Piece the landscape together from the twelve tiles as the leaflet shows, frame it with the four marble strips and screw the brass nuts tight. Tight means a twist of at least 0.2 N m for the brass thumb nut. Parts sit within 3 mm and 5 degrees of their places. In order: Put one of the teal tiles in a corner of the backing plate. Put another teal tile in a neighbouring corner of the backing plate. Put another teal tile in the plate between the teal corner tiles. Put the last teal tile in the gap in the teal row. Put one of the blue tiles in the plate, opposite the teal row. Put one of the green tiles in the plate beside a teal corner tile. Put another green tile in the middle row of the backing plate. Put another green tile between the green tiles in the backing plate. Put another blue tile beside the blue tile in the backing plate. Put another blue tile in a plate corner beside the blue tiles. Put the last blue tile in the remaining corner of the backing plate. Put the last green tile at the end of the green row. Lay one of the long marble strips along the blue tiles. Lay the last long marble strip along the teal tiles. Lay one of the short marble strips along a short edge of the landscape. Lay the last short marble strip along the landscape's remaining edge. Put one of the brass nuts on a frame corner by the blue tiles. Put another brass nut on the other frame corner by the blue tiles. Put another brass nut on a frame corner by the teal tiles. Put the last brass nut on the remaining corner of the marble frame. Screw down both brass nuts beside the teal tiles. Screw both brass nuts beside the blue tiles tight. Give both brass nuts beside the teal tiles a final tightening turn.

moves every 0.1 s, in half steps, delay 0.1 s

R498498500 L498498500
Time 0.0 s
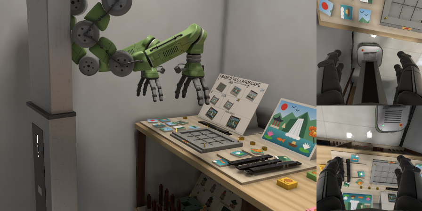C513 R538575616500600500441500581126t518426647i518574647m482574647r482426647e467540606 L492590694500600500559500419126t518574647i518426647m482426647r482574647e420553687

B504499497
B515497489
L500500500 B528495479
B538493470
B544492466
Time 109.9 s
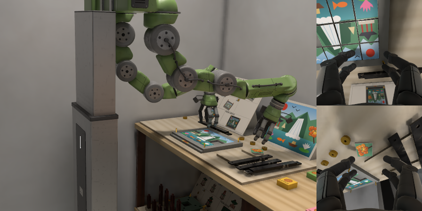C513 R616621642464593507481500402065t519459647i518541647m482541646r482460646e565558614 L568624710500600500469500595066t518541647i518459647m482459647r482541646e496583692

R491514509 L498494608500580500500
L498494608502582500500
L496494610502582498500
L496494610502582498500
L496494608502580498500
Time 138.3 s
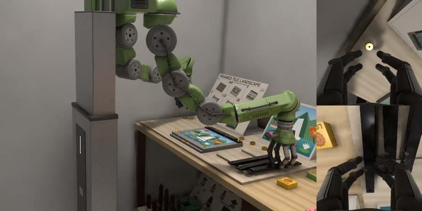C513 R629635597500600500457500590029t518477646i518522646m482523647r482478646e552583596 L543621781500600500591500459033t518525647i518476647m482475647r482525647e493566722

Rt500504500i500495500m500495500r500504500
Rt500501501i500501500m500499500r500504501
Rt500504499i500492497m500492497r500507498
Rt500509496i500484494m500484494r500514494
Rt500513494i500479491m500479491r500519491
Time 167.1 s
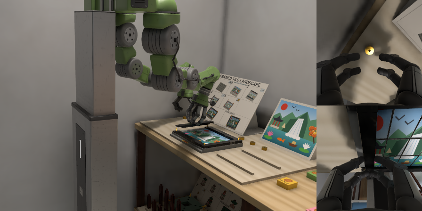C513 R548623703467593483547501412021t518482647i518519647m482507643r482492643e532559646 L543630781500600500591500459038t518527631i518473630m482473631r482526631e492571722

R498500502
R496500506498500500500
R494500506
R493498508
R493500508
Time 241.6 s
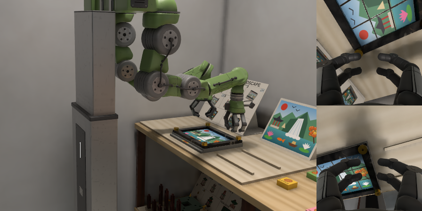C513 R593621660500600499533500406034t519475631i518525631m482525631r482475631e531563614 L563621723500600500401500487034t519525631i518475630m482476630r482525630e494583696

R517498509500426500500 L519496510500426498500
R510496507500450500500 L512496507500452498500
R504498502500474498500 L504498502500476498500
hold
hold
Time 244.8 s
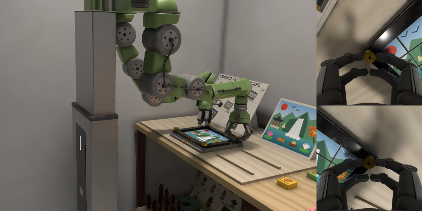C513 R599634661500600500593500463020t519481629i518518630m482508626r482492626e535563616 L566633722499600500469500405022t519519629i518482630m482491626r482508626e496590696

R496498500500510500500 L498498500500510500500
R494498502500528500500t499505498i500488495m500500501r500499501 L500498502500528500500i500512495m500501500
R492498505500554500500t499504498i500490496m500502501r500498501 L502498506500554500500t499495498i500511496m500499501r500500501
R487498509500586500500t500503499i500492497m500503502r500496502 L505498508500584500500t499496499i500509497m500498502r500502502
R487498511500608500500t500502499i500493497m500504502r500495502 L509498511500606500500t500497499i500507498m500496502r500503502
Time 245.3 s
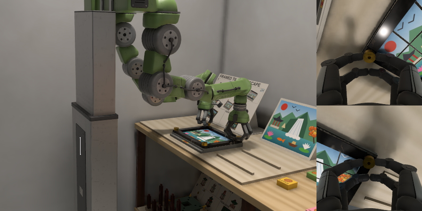C513 R597633662500600500578500438020t518482630i518518631m482509627r482492627e535564617 L567633724499600500443500418021t518518630i518481631m482492627r482507627e497589696

R489500515500616500500i500494498m500504502 L513498509500614500500t500498499i500506498m500496502r500504502
R493500517500618500500t500502499i500495498m500504502r500497502 L514500505500614500500t500499499i500505498m500496501r500504501e515496507
R495498518500618502500i500494498m500502501r500499501e507506511 L514500501500614500500m500497501r500503501e516498505
R499498518500618502500t500503499i500492497m500499500r500501500 L514500499500616500500
R505498516500616500500t500504498i500491496m500497498r500502498 L514498495500614500500t500497499i500507497m500501499r500499499
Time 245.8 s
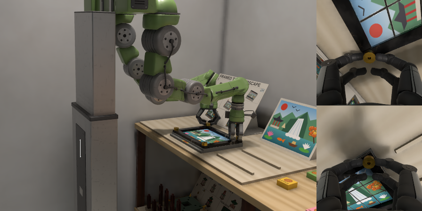C513 R596633666499600501482500402021t518481631i518518631m482513629r482487629e534568618 L571633725500600500400499508022t518519630i518481631m482487629r482511629e500588698

R507498515500616500500r500503498 L513498491500614500500t500496498i500509496m500503498r500497498
R511498513500618500500i500491496 L511498489500614500500t500495498i500510496m500505498r500495498
R513498509500618500500t500505498i500490496m500498500 L509498487500614500500
R516498505500618500500m500499500 L505498484500614500500t500495498
R516498503500616500500 L503498482500614500500i500508496m500499500r500501500
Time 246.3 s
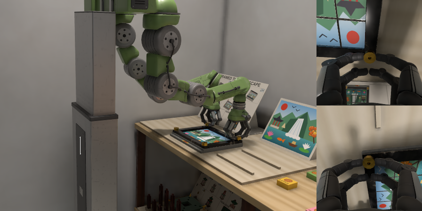C513 R599633670500600501405500470020t518481630i518518631m482510628r482490628e538571621 L574633723500600501458499591021t518519630i518482631m482491627r482507627e503586698

R516498499500616500500 L499498482498614500500t500496499i500507497m500498501r500502501
R516498495500618500500t500504498i500492496m500501500r500499500 L495498484498614500500i500506497m500497501r500503501
R515498491500618500500m500502501r500498501e514502503 L491498483500614500500t500497499i499505498r500503502e498500498
R513498487500618500500t500503498i499493497 L489498485500614500500i499505498m500497501e492504493
R509498485500618500500i499493497 L487498487500614500500t500498499i499505498r500502501
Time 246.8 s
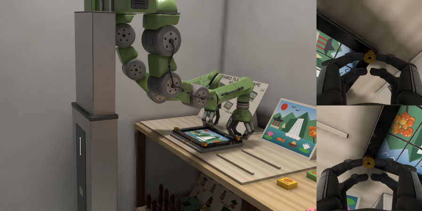C513 R603633669500600501428499570020t518481631i518518631m482511628r482489628e541574622 L574633718500600500558500581021t518519631i518482631m482488628r482510629e502585696

R505498482500618500500 L483498489500614500500i499505498
R502498480500618502500i499493497 L483498493500614500500t500497499i499505498
R498500480500618502500 L482500497500614500500t500496498i499507497m500502500r500498499
R493500481500618500500t500504498i499492496m500499499r500501499 L480498498500614500500i499508496m500503499
R489498481500616500500i499492496 L480498502500614500500t500496498i499508496r500497499
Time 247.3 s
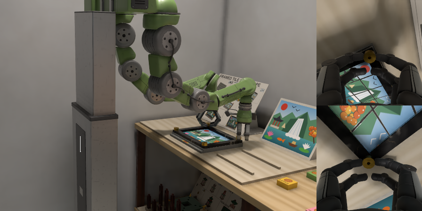C513 R604634664500600501529499596021t518481630i518518631m482512629r482488628e541577620 L570633717500600500599500490021t518519631i518482631m482488629r482510629e498587694

R487498483500616502500 L483498507500614502500i499508496
R485498487500616502500t500504498i499491496r500501500 L485498509500614502500i499507497r500499500
R481498490500618500500i499491495m500499500 L487498511500614500500i499507497r500501500
R483498493500596500500i499491495 L489498513500614500500i499506497m500499500
R490498497500550500500 L493498515500614500500t500497499i499506497m500498501
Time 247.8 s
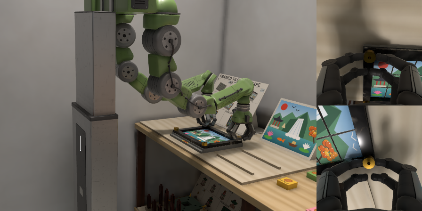C513 R601633661500600501598500520021t518481630i518518631m482510628r482490628e538582618 L566633719500600500540500409021t518519630i518482631m482490628r482509628e495585694

Ri499491495 L497498512500594500500i499506497r500502501
Ri499492496m500501500 L498498506500550500500t500498499i499506498
Li499506498
Ri499492496r500499500 Li499506497
R496498498i499492496 Lt500497499i499506497
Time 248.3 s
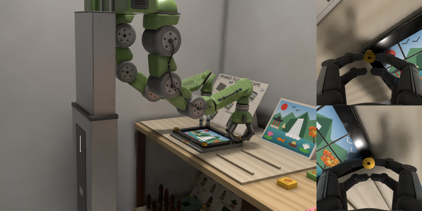C513 R601634661500600500600500508020t518481630i518517631m482511628r482490628e537583617 L566633722499600500488500401021t518519630i518482631m482488629r482511629e494584695

Rt500502499i499496498 Lt500498499i499504498
Rt500501500i500499500r500501500 Lt500499500i500501500
R500498500500478500500t500499500i500501500m500501500r500499500 L496498494500478500500t500501500i500499500m500499500r500501500
R508498501500434500500t500498500i500501500m500502500 L499498488500434500500t500502500i500498500m500498500r500502500
R512498503500400500500t500497500i500501499m500503500r500497500e513480507 L501498484500398498500t500503500i500498500m500497500r500503500
R513498507500390500500t500497500i500501499m500503500r500497500e513474509 L505498482500386498500t500503500i500498500m500497500r500503500e506514496
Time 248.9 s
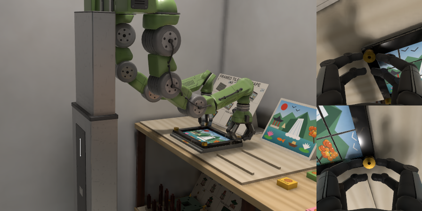C513 R602634661500600500592500539025t518479630i518520632m482512628r482488628e538582618 L566633720499600500520500402025t518521631i518479632m482487629r482512629e494584695

R511498511500388500500i500503499m500507501r500492501 L507498485500386500500i500497500m500493501r500508501e510512497
R509498513500388498500m500507502r500492502 L509500487500386500500i500499499r500508501e512506499
R505496516502388498500t500501500m500506502 L513498491502384500500t500499500m500495501
R501498516502386500500t500501500i500499500r500496502 L515498493500384500500t500499500
R499498516500386500500i500499500m500502501 L516496495500384500500
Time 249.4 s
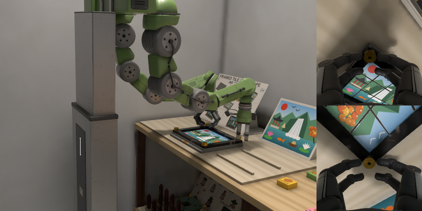C513 R604633665500600501514499599030t518478630i518523630m482520630r482480629e541577620 L569633717500600500595501470029t518522631i518478631m482479630r482521630e496586694

R495498516500388498500 L516498499500384500500m500499501
R491498515500388498500 L516498505500384500500
R489500513500388500500 L513498509502384498500
R485498511500388500500 L511498511502386498500
R483498507500388498500 L509498513500386500500
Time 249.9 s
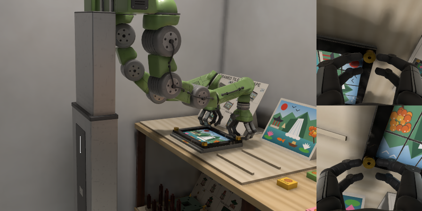C513 R603634669499600500421499562028t518478630i518522630m482521630r482478631e541574622 L573633718500600501572500570028t518522631i518478631m482478631r482521630e501586695

R482498505500388498500 L505498514500384500500
R482498501500388500500e492484497 L501498516500384500500
R482498497500388500500 L499498516500386498500
R482498495500388500500 L497496516502384498500
R483500491500386500500 L491500515502384500500
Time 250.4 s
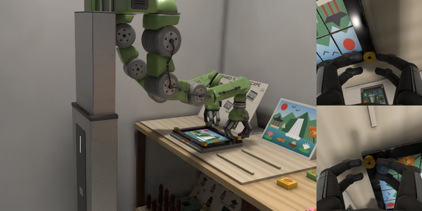C513 R598634669500600500407500463028t518478630i518522630m482521630r482478631e538571621 L575633722500600500474500597028t518522631i518478631m482478631r482521630e503585697

R485498487500386500500 L487498513500384500500
R487498485500388500500 L485498511500384500500
R491498485500388500500 L483498509500384500500
R495500484500388500500 L482498505500386498500
R497500482500388500500 L480498500500386500500
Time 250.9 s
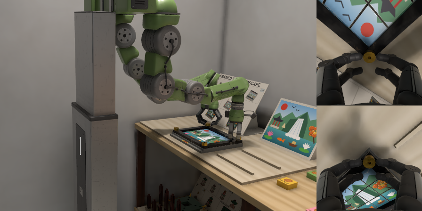C513 R596633666500600500485500401028t518478630i518522630m482521630r482478631e535569619 L571633725500600500403500523028t518522631i518478631m482478631r482521630e501587698

R501498482500388500500 L480500496500384500500
R505498482500386500500e502478494 L483500493500384500500
R509498485502386500500 L483500491500386500500
R511498487502388500500 L487498487502384500500
R511498491500410498500 L489498487500406500500
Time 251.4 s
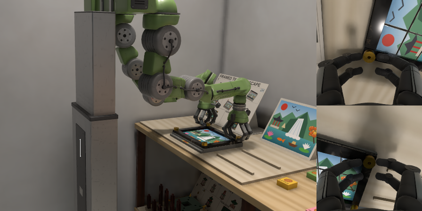C513 R597634662499600501578501438028t518478630i518522630m482521630r482478631e535564617 L567633724500600500433500426028t518522631i518478631m482478631r482521630e497589697

R504498494500452498500 L494498494500452500500
L496498498500486500500
R498498500
hold
Rt500505500i500495500m500495500r500505500 Lt500495500i500505500m500505500r500496501
hold
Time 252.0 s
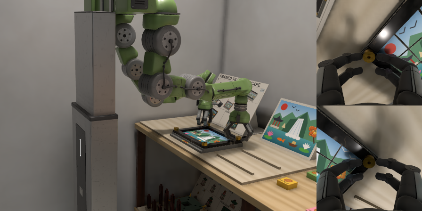C513 R598633661500600501594500465028t518478630i518522630m482521630r482478631e535563616 L566633723500600500460500408028t518522631i518478631m482478631r482521630e496590696

R496498500500510500500t500504500i500495500m500495500r500505500 L500498502500510500500t500496500i500502500m500505500r500495500
R494498502500528500500t500500499i500498499m500499499r500501499 L500500504500528500500t500501499i500502499m500501499r500499499
R492500503500556500500t500502498i500494497m500496498r500504498 L504500506500554500500t500498498i500506497m500504497r500496497
R487500507500588500500t500505497i500490495m500493496r500507496 L507498509500584500500t500495497i500510495m500508496r500493496
R487500511500608500500t500506497i500490495m500493496r500508496 L511498509500604500500t500494497i500511495m500508496r500492496
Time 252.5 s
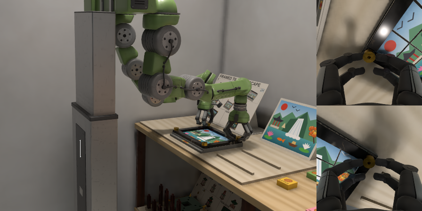C513 R598633662500600501584500446022t518481630i518519631m482516629r482484630e535564616 L567634724500600500442500419023t518519630i518480631m482484630r482517630e497590697

R489498515500616502500t500508497i500489495m500493497r500507497 L512498507500612500500t500493497i500511495m500507497r500493497
R493498515500618502500i500489495 L514496503500612500500i500511496r500495499
R495498518500618500500m500497500 L514496499500612500500
R499498516500618500500r500501500e507508513 L514498497500612500500m500501500r500499500
R503498516500618500500t500506498i500489496m500501501r500499501e513504513 L515498493500612500500t500494498i500510496m500499502r500501501e512492501
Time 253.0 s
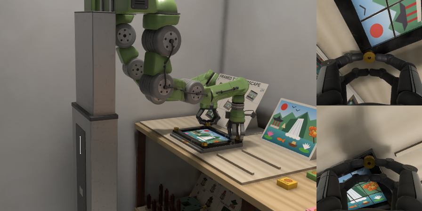C513 R596633666500600500495500400020t518482630i518518630m482507626r482492626e534569618 L571633725499600500400499505020t518518630i518482631m482493626r482507626e500587698

R507498515500618500500t500505498i500491497m500503502r500498502 L513498489500612500500t501496498i500508497m500498502r500503502e512496501
R509498511500618500500t500504498i500493497m500504502r500497502 L509498487500612500500t501497498i500506497m500496502r500504502e510498499
R513500509500618500500t500503499i500494498m500504502r500496502 L507498485500612500500t500498499i500505498m500496502r500505502e506494496
R514500505500618500500t500502499i500495498m500504502r500496502 L505498482500610500500i500504498m500496502r500504502e504496496
R514498501500618500500 L501498482500612500500e500498494
